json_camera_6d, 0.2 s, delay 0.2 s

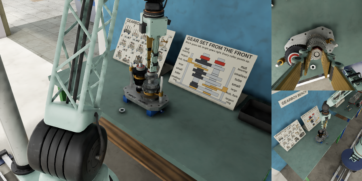R 77 -122 1185, 0 84 55, 33 52 -79, 29. Camera 798, 0 -83 -55
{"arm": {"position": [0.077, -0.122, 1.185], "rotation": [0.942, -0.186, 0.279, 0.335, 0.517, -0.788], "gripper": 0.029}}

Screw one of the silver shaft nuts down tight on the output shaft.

{"arm": {"position": [0.077, -0.123, 1.186], "rotation": [0.949, 0.173, -0.262, -0.314, 0.526, -0.791], "gripper": 0.019}}
